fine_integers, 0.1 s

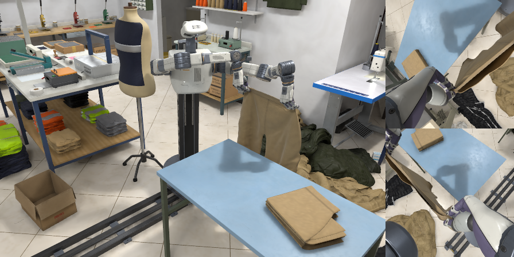R 365 316 1056, -19 65 -73, 68 -45 -58, 0, tips 16 41 126, 23 54 127, 4 49 125, -13 47 122, -28 49 110. L 654 483 1056, -8 70 -71, -39 63 67, 0, tips 16 -42 124, 22 -53 126, 6 -51 128, -13 -47 122, -28 -49 109. Base. Camera 2117 -286 1725, -88 13 -46, 14 99 0
36462,31618,105643,-21915,-9774,-1221,0,1602,4073,12559,2288,5356,12664,410,4860,12528,-1266,4717,12181,-2796,4864,10951,65350,48341,105638,-6125,27663,11637,0,1601,-4154,12372,2216,-5285,12642,627,-5133,12789,-1251,-4693,12183,-2761,-4931,10873,0,0,0

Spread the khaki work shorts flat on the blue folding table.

36252,31645,103646,-21860,-9827,-1157,0,2009,7997,10487,1832,2935,11583,494,3868,12038,-1265,4793,12181,-2794,4862,10951,65542,48217,103641,-6120,27598,11636,0,1996,-7402,10597,1857,-2947,11577,480,-3696,11988,-1250,-4721,12185,-2753,-4974,10920,-2,-1,-1
